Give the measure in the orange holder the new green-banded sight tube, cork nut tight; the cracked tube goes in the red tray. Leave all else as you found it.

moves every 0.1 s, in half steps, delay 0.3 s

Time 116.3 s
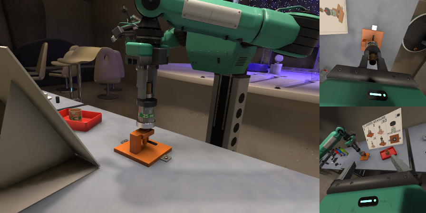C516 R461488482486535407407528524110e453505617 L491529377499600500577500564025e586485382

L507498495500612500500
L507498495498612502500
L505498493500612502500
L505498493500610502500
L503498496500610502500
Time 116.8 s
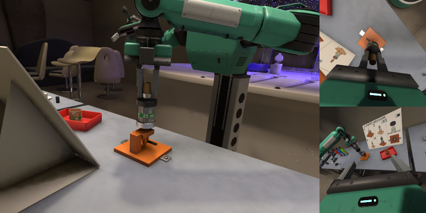C516 R461488482486535407407528524110e453505617 L491529377500600500596500471025e586484382

L503498496498606502500
L503498496498580502500
L501496496500546502510
L501496496500520502507
L502498498
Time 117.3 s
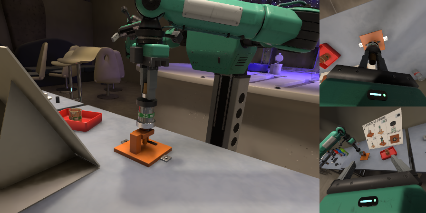C516 R461488482486535407407528524110e453505617 L492529376501600500536500407025e586482382

hold
L502498502500494500500
L502498502500456500500
L502498502500416498500
L504498499500394498500
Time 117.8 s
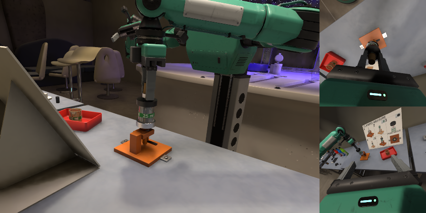C516 R461488482486535407407528524110e453505617 L492529376500600500529500404032e586482382

L502498500500390498500
L502498502498390500500
L502498502498390500500
L502498502500390500500
L502498502502388498500
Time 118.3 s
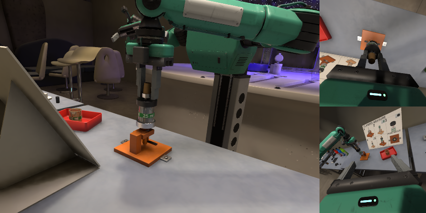C516 R461488482486535407407528524110e453505617 L492529376500600500592500461032e586483382

L502498502500390498500
L502498500500390498500
L502498500500390500500
L502498502500390500500
L502500502498390498500
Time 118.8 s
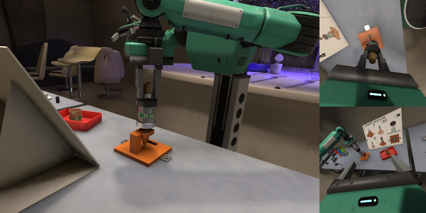C516 R461488482486535407407528524110e453505617 L492529376500600500583499556032e586485382

L502500502500390498500
L502498502500390498500
L502498500500390498500
L502498500498390498500
L502498500498390498500
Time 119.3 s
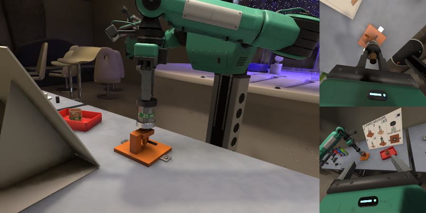C516 R461488482486535407407528524110e453505617 L492529376500600500498500600032e585487382

L502498502500392500500
L504498501500390500500
L504498501500388498500
L502498500500390498500
L502498500500390498500
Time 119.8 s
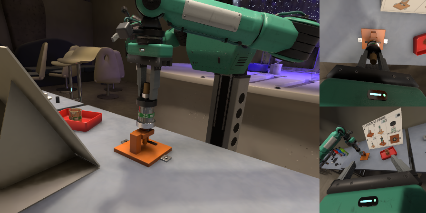C516 R461488482486535407407528524110e453505617 L492529376500600500415500553032e585489383

L502498502498390498500
L502498502498390498500
L502500502500396498500
L502500502500434500500
L502498502500474500500
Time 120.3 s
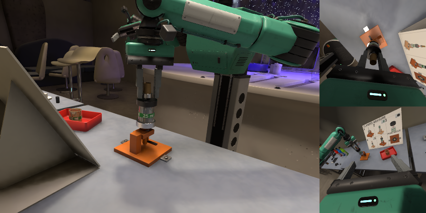C516 R461488482486535407407528524110e453505617 L492529376500600500405500468032e585490383

hold
L502498500500500500486
hold
hold
hold
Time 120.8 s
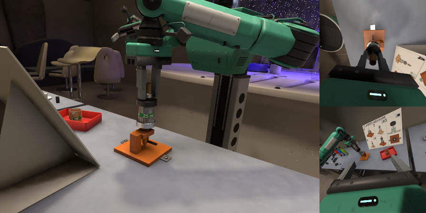C516 R461488482486535407407528524110e453505617 L492529376500600500425500433031e585492383

hold
L502498502500500500490
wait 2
L502498502500544500500
L502498502500588502500
L502498504500608502500
L504498503500608502500
L504498503500610502500
L506498503502610502500
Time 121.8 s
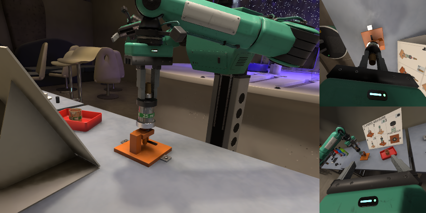C516 R461488482486535407407528524110e453505617 L491529375500600500406500467025e585490383

L506498503502610502500
L506498503502608500500
L508498503500610500500
L508498503500610502500
L510498503502608500500
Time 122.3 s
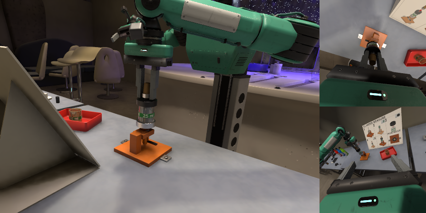C516 R461488482486535407407528524110e453505617 L491529376500600500414500551025e585488383

L510498501502608500500
L510498501502610500500
L510498499502608500500
L510498499502610500500
L510498497500608500500
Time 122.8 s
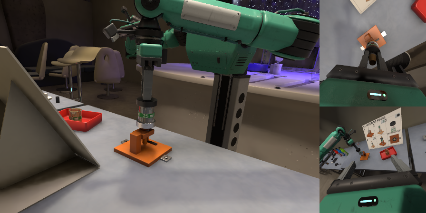C516 R461488482486535407407528524110e453505617 L490529376499600500503500600025e585486382

L510498497500608500500
L510498497500608500500
L509498495500608500500
L507498495500608500500
L507498495500600502500
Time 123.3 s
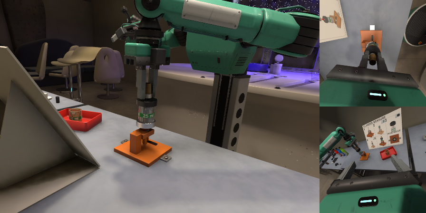C516 R461488482486535407407528524110e453505617 L491530377500600500584500554025e586485382

L507498493500588502500
L505498493498576502500
L505498493498566502500
L505498493498556502500
L503498494500548502500
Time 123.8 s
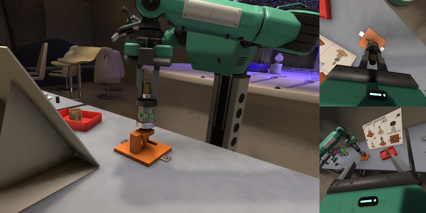C516 R461488482486535407407528524110e453505617 L491530377500600501595500470025e586484382

L503498496500540500500
L503498496498532500500
hold
L506498499500508500500
hold
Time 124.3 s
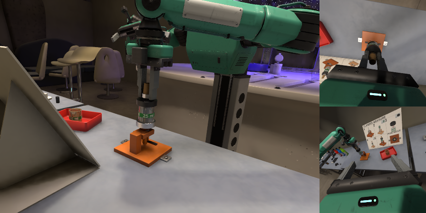C516 R461488482486535407407528524110e453505617 L491530376500600501574500433025e586483382

hold
L506498499500538500500
L506498499500572502500
L506498497500570502500
L504498498500548500500
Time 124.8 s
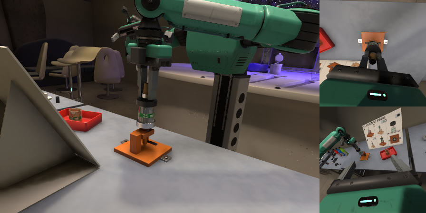C516 R461488482486535407407528524110e453505617 L491530376500600500569500428025e586483382

L504498498498526500500
hold
hold
L506498499500504500530
hold
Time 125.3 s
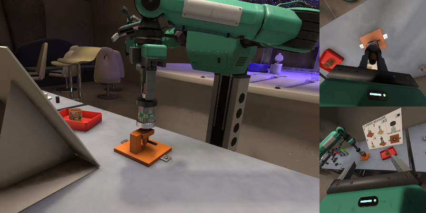C516 R461488482486535407407528524110e453505617 L491530376500600500534500406025e586482382

L504498499
hold
L500496500
L500486502
L502472502
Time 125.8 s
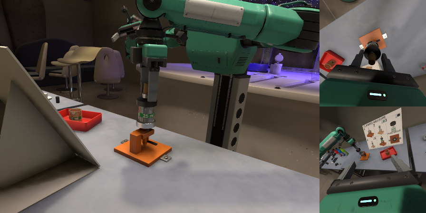C516 R461488482486535407407528524110e453505617 L492530376500600500532500405055e586482382

L502452502
L502440502500498502500
L502432504493492511500
L507430505486486520500
L518432512483482526500
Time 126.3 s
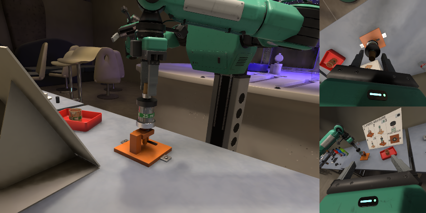C516 R461488482486535407407528524110e453505617 L492524376500600500531500405055e586480382

L527438519483482526500
L534448528485482526500
L539456533485482526500
L543464535485482526500
L543470535485482524500
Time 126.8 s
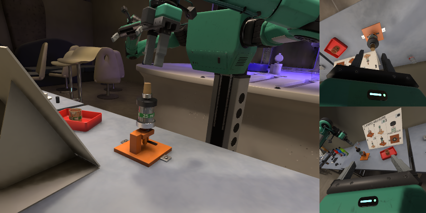C516 R461488482486535407407528524110e453505617 L494508378484598488543496410055e596475379

L536480530488486520500
L527486521492490513500
L516494512495496507500
hold
L502500502500500500500
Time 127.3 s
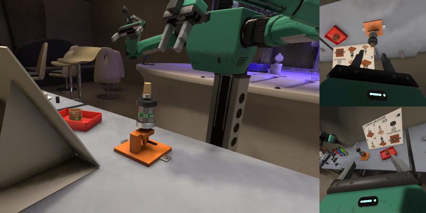C516 R461488482486535407407528524110e453505617 L505499387464589471557497418055e613474377

hold
hold
hold
hold
hold
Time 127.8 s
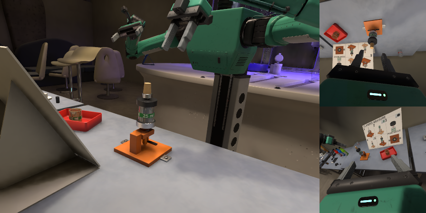C516 R461488482486535407407528524110e453505617 L506499388463588470559497419055e614474377

hold
hold
hold
hold
hold
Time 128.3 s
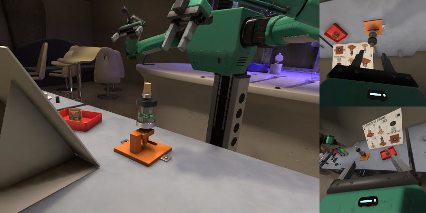C516 R461488482486535407407528524110e453505617 L506499388463588470559497419055e614474377

hold
hold
hold
hold
hold
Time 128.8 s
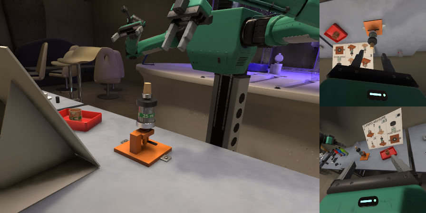C516 R461488482486535407407528524110e453505617 L506499388463588470559497419055e614474377

done
